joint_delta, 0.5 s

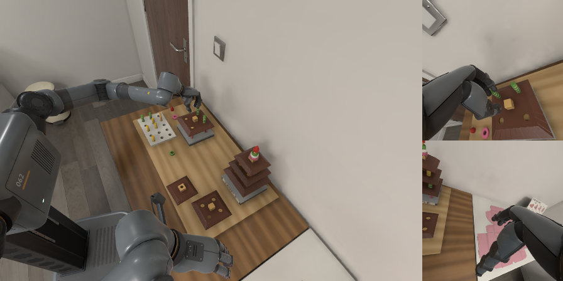R joints 62 96 -42 102 -100 76 -138, 562 -341 1094, 0 -1 -100, 96 -30 0, 96, tips 17 -13 122, 29 106 123, 6 107 125, -18 107 121. L joints 43 56 -32 101 33 -91 71, 664 320 981, 6 0 -100, -82 -57 -5, 28, tips 17 -24 124, 26 -69 124, 6 -69 125, -13 -40 66. Torso joints 603. Base. Camera 530 -440 1664, 19 61 -77, 97 -24 5

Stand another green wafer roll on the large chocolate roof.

R498501499502499497501500 L258629635690521501561501t500501500i500500500m500500500r500500500 T502 B500500500
